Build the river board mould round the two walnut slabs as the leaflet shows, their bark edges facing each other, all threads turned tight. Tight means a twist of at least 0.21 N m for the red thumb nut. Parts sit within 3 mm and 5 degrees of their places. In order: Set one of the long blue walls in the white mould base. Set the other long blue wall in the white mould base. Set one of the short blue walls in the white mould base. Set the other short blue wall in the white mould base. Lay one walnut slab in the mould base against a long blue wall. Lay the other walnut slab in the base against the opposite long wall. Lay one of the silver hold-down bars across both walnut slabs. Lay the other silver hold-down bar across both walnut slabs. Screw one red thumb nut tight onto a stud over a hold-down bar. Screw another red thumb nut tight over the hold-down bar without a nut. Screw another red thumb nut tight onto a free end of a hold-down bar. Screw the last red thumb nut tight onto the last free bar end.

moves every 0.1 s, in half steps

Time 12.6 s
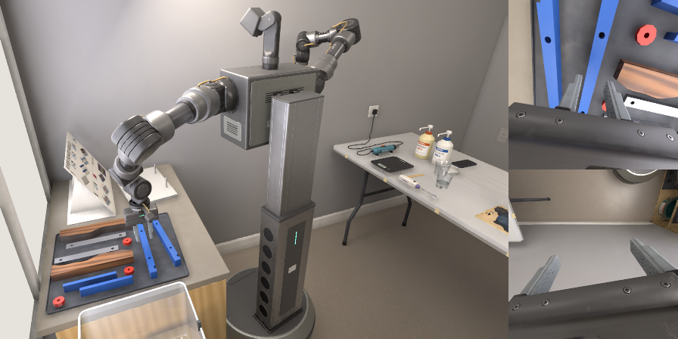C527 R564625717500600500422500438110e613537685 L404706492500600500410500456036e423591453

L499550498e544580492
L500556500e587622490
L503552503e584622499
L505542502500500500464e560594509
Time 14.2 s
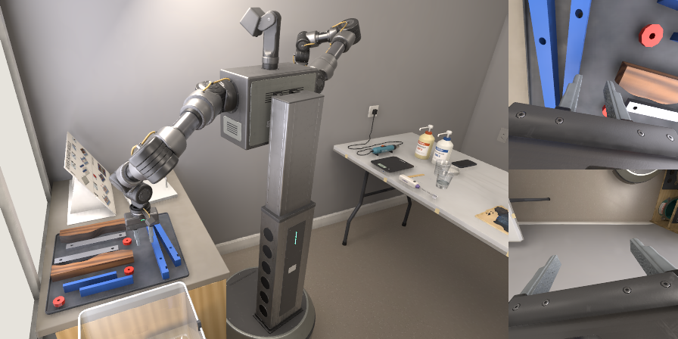C527 R563624717500600500422500438110e613537685 L404708492500600500410500456035e434604451

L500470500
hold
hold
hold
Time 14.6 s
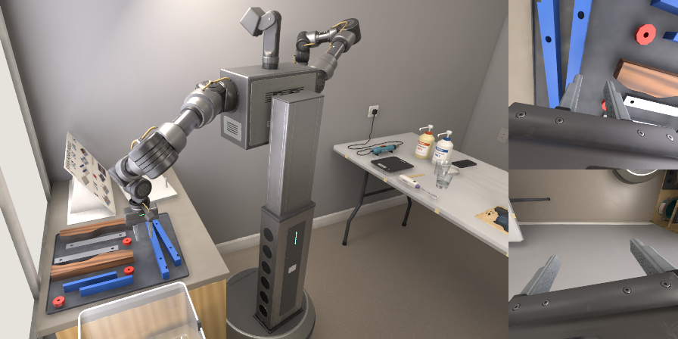C527 R564625717500600500422500438110e613537685 L404704492500600500410500456035e434601451

hold
L517508504
L533516506
L546526507
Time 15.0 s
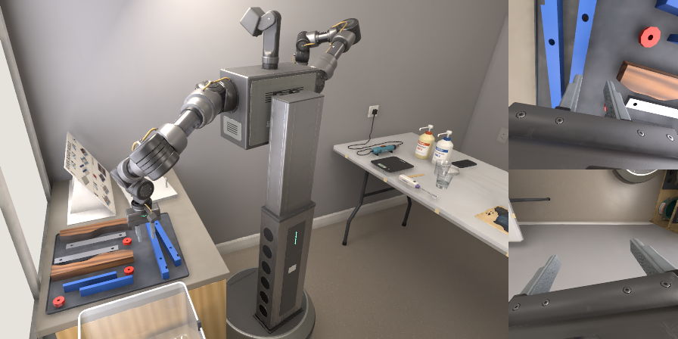C527 R563625717500600500422500438110e613537685 L406706493500600500410500456035e435602451

L546532507
L535538505e532536499
L517540504e536548502
L506540500e542560508
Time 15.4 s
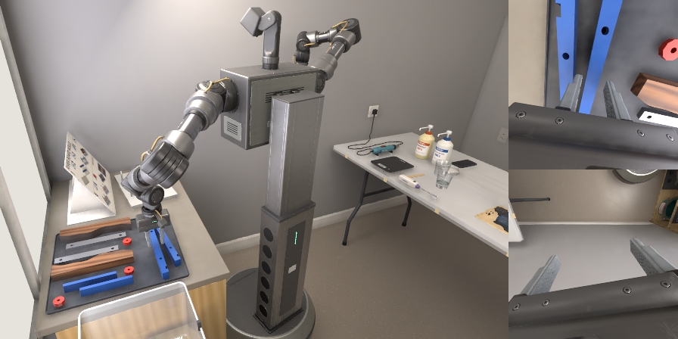C527 R564625717500600500422500438110e613537685 L413713494500600500410500456035e441609450

L502536499500500500465e541560511
L500524500e527540508
hold
hold
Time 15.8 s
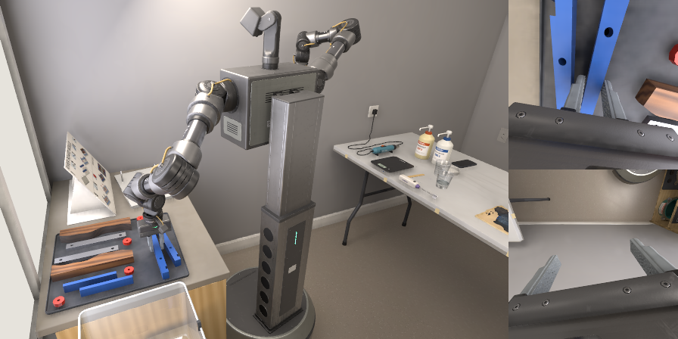C527 R564624717500600500422500438110e613537685 L413718494500600500410500456022e447617452

hold
hold
L500496500
L500478500
L500454500
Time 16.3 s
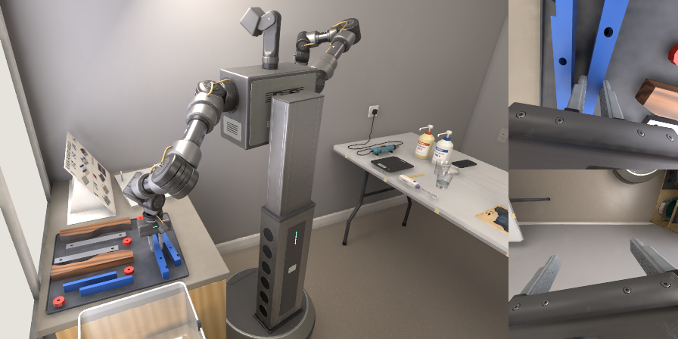C527 R563624717500600500422500438110e613537685 L413717494500600500410500456021e447616452

L498434505
L495428513
L487442525500498500500e462468498
L481462538e450486506
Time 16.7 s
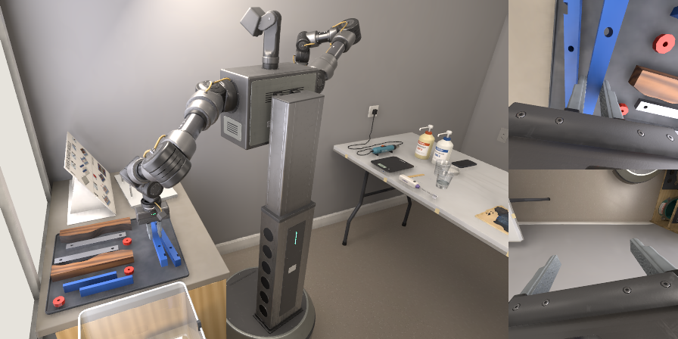C527 R564625717500600500422500438110e613537685 L412704496500600500410500456021e441607450

L469478561502498499500
L457482583502498499500
L446480603
L440476614500498500500e309450593
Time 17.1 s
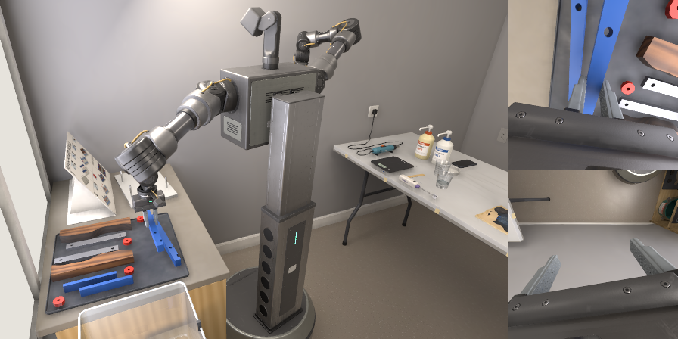C527 R564624717500600500422500438110e613537685 L405700511500600501411500454021e420606457

L439474617500496500500e297414626
L442476615500496500500e318412646
L446480618500496500500
L444480621e401470635
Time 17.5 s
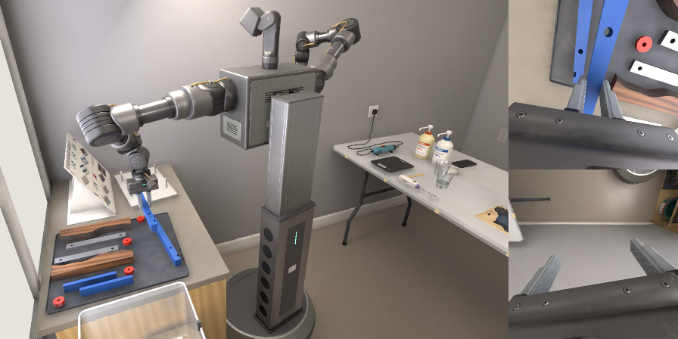C527 R563625717500600500422500438110e613537685 L393696533500600500412500452021e384591483

L440480621502496499500e427490620
L442482620502496499500e446504605
L438482621e454504608
L441486622501498502500
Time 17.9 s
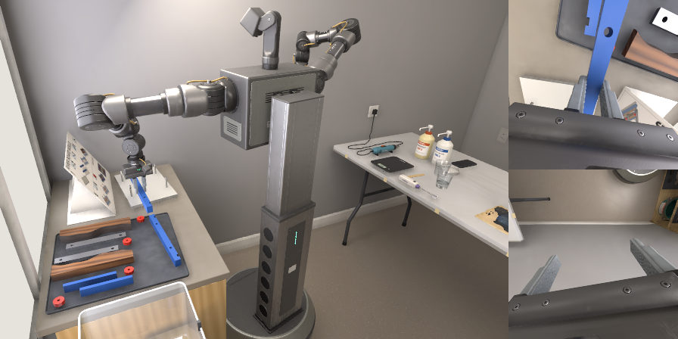C527 R563624717500600500422500438110e613537685 L381692557500600500413500450021e372590507

L440488621501496502500
L440488621
L440490621501496502500
L439494619501496502500e487496618
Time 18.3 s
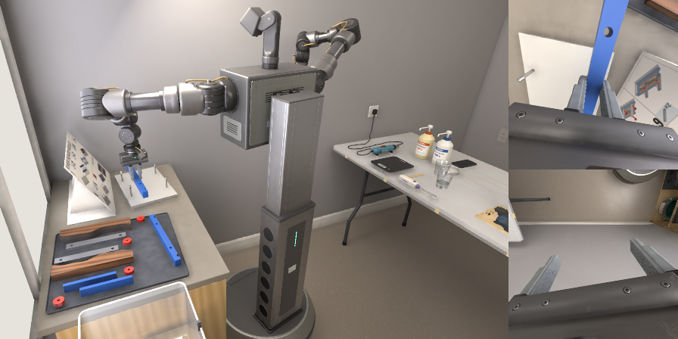C527 R564625717500600500422500438110e613537685 L370691581500600500415500448021e366590529

L442496611e493496613
L447496600502498499500
L460496580503498501500
L473498555501498502500
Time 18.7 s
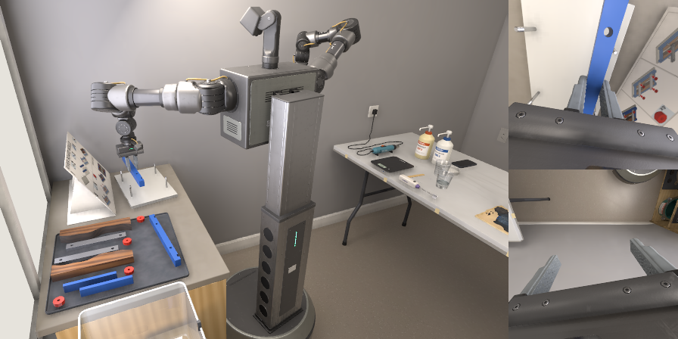C527 R563625718500600500422500438110e613537685 L359690601501600500416501446021e366590548

L486498528
hold
hold
hold
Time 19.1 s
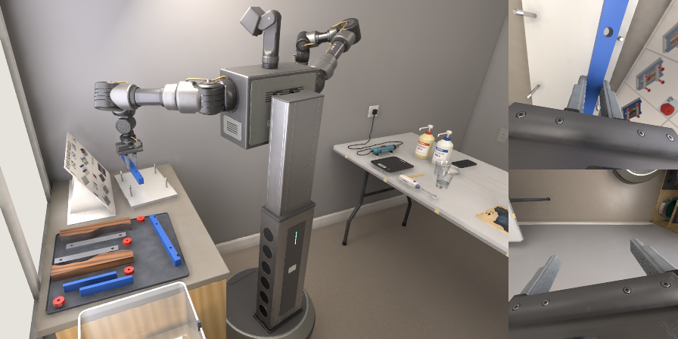C527 R563625717500600500422500438110e613537685 L357690605500600500416500446021e366590552

hold
L479510491
L460524482
L457536479500498500500
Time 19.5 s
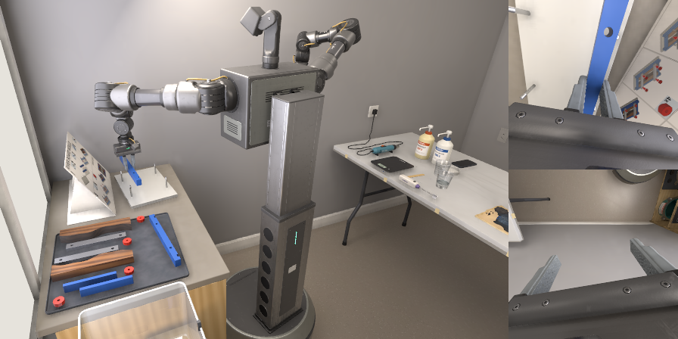C527 R564625717500600500422500438110e613537685 L354692603500600500416500446021e366592552

L465538484
L481526491
hold
hold
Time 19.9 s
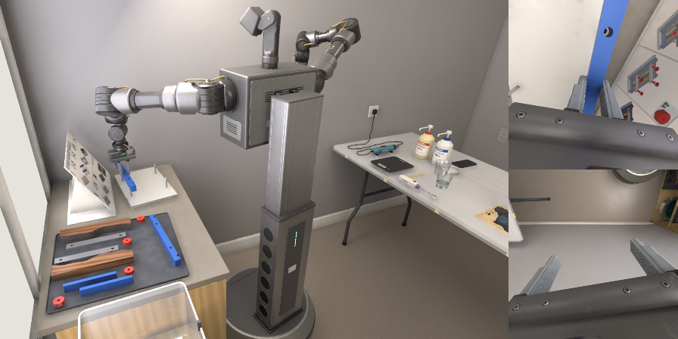C527 R563624717500600500422500438110e613537685 L349698601500600500416500445021e367595552

hold
hold
hold
hold
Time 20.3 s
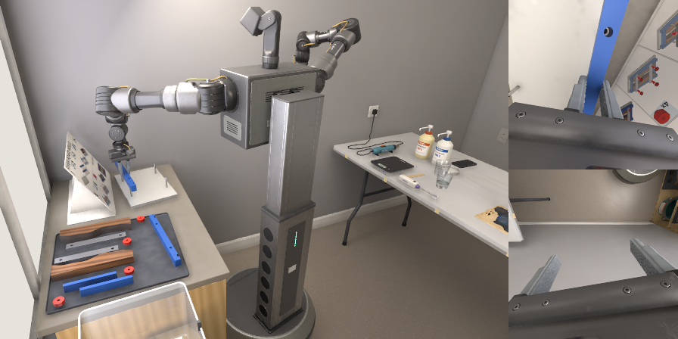C527 R564625717500600500422500438110e613537685 L349698601500600500416500445021e366595552

hold
hold
hold
L500500500
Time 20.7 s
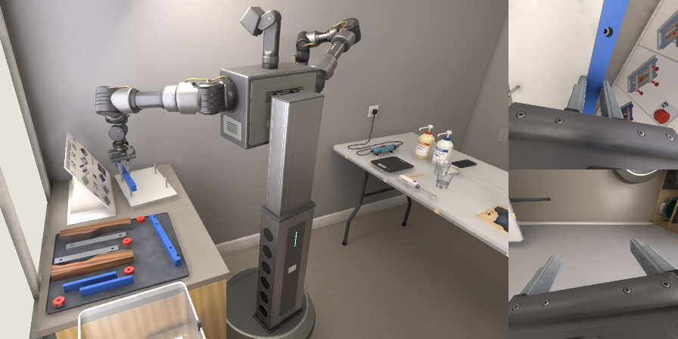C527 R564625717500600500422500438110e613537685 L349698601500600500416500445021e366595552

L502504499
L502508499
L500510500
L500510500
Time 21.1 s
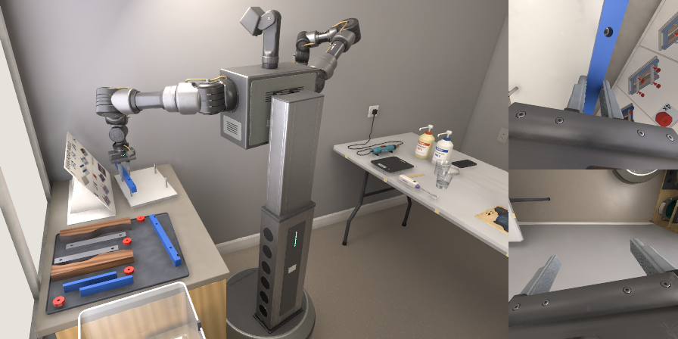C527 R563624717500600500422500438110e613537685 L349700601500600500416500445021e367596553

L502510499
L502510499
L500510500
L500512500
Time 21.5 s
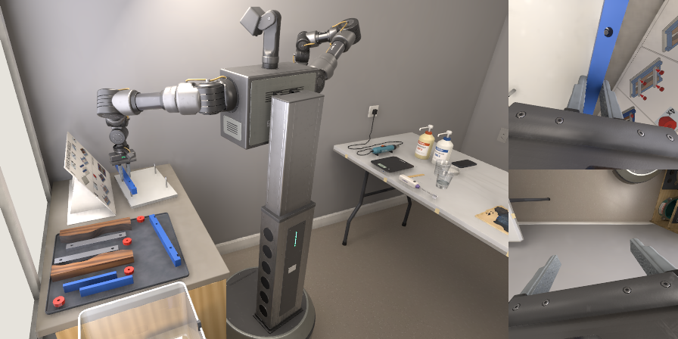C527 R563625717500600500422500438110e613537685 L349702601500600500416500445021e367597553

L500512500
L500510500
L500510500
L502510499e499500509
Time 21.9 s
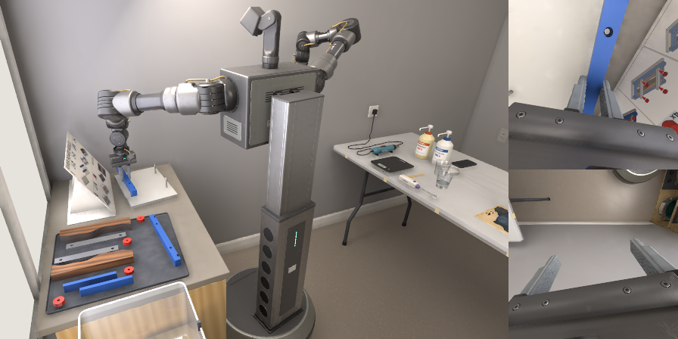C527 R564625717500600500422500438110e613537685 L349704601499600501416500445021e367599554

L502512499
L501496497e501502502
hold
hold
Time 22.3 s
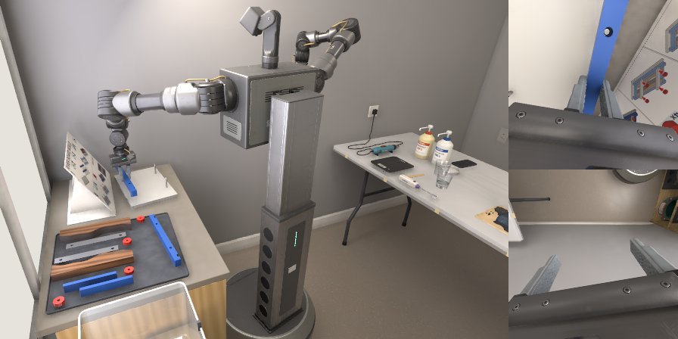C527 R563625718500600500422500438110e613537685 L349704601500600500416500445021e367599554

hold
hold
hold
hold
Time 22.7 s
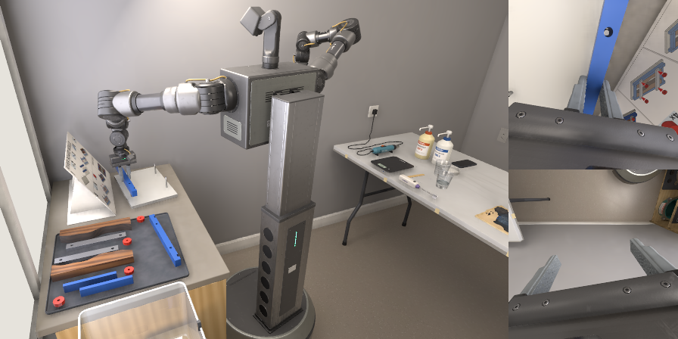C527 R564625717500600500422500438110e613537685 L349704601500600500416500445021e367599554

L502500499
hold
L498500496
L498500494
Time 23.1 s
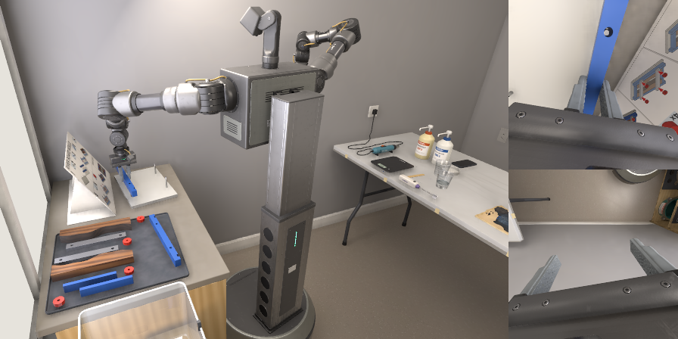C527 R564625717500600500422500438110e613537685 L349704601500600501416500445021e367599553

L500500496
hold
L500500500
hold
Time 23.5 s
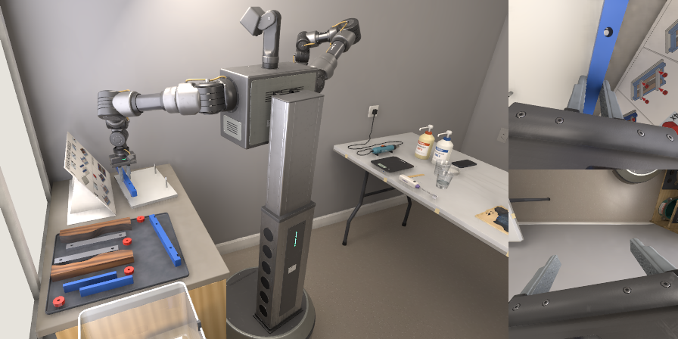C527 R563625717500600500422500438110e613537685 L349704601500600500416500445021e367599553

L500500500500500500500
L501500497
L501506497
L501510497
L501512497
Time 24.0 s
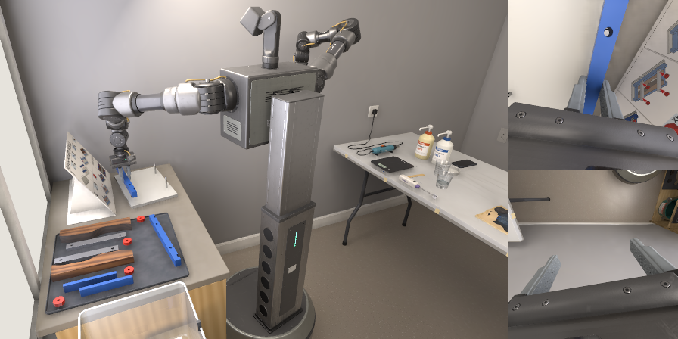C527 R563625717500600500422500438110e613537685 L349705601500600501416500445021e367600554

L501512497
L501512497
L501512497
L501512497
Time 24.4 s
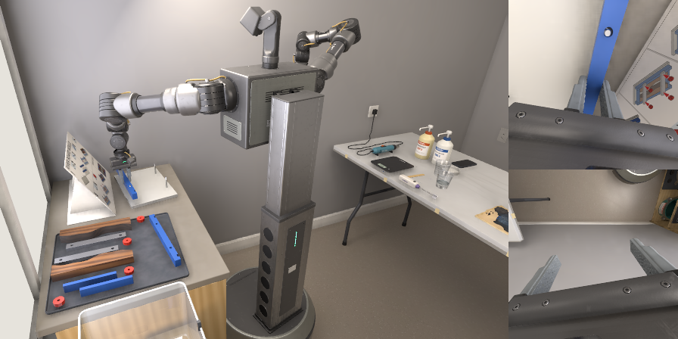C527 R563625717500600500422500438110e613537685 L349708601500600501416500445021e368602554

L501512497
L501510497
L501510497
L501512497
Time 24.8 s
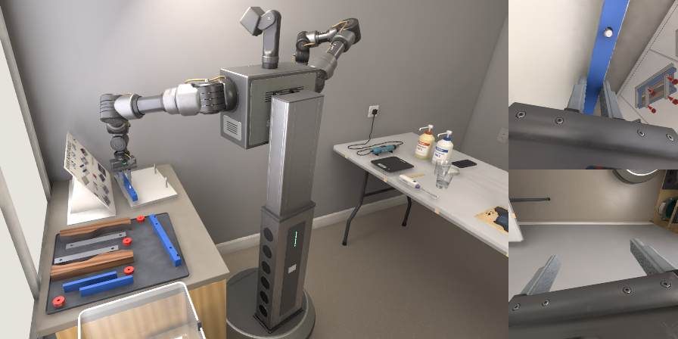C527 R563625717500600500422500438110e613537685 L349710601500600501416500445021e368603555

L501512497
L501512497
L501512497
L501512497
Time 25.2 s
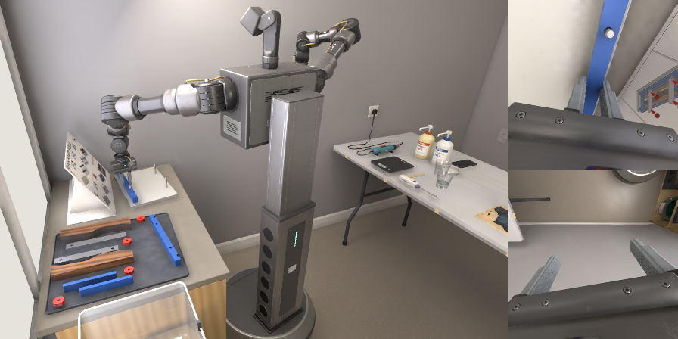C527 R563625717500600500422500438110e613537685 L349713601500600501416500445021e369605556

L501512497
L501512497
L501510497
hold
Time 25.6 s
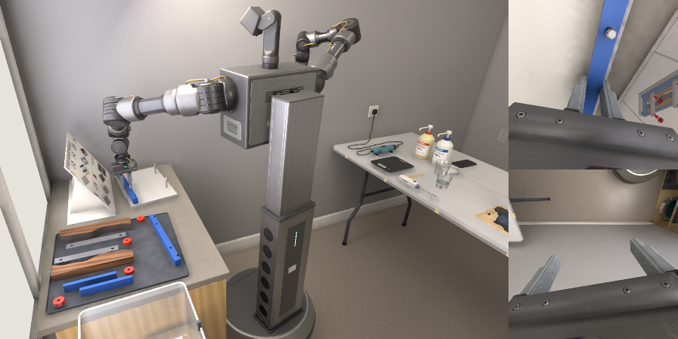C527 R564625717500600500422500438110e613537685 L349715601500600500416500445022e369606557

hold
hold
L500500500500500500500
hold
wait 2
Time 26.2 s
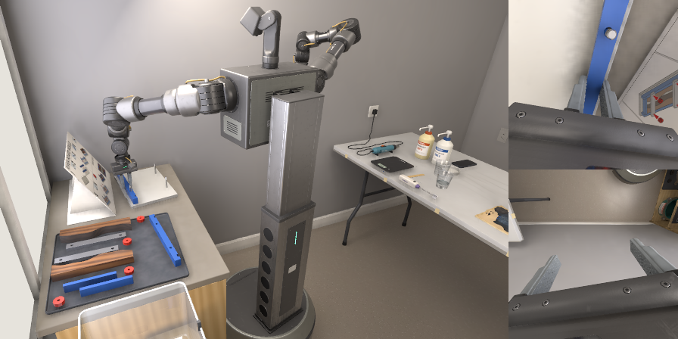C527 R563625717500600500422500438110e613537685 L349715601500600500416500445021e369606557

L500498500
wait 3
L500498500500500500515
L500500500
hold
hold
